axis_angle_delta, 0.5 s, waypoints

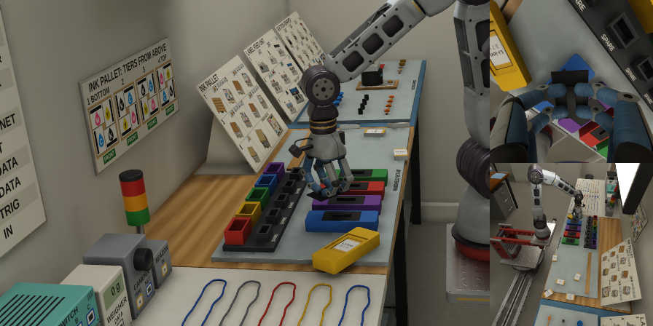R 673 117 893, 0 -1 -100, 74 -68 1, 10, tips 18 -14 130, 18 12 130, -18 13 130, -18 -12 130. Base. Camera 406 1586 1506, 28 -90 -33, -96 -26 -11

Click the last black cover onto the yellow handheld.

position: -5.3 12.7 -3.0; rotation: 0.06 0.04 1.00 12.5; gripper: 0.0; thumb: 0.0 0.4 -0.2; index: 0.0 -0.7 -0.4; middle: 0.0 -0.8 -0.4; ring: 0.0 0.8 -0.4
